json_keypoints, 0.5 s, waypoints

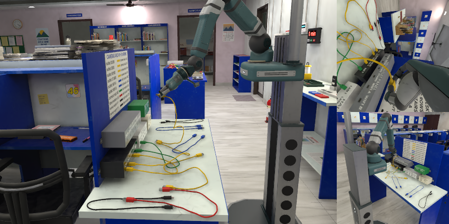R 578 268 296, 72 -20 -67, 27 96 0, 4, tips 18 33 107, 18 58 109, 6 45 63. Base. Camera 421 1571 546, 9 -97 -24, -100 -8 -3
{"arm": {"points": [492.1, 292.5, 375.7, 574.8, 256.6, 295.8, 581.3, 279.6, 295.7], "thumb": [18.0, 33.1, 106.9], "index": [18.1, 58.4, 108.6], "middle": [6.4, 45.5, 62.7]}, "base": [0.0, 0.0, 0.000]}

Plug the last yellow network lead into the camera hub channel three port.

{"arm": {"points": [490.2, 296.2, 374.3, 573.7, 263.1, 294.0, 578.9, 282.4, 294.0], "thumb": [18.0, 40.1, 102.9], "index": [20.3, 50.4, 102.6], "middle": [6.4, 44.6, 62.4]}}
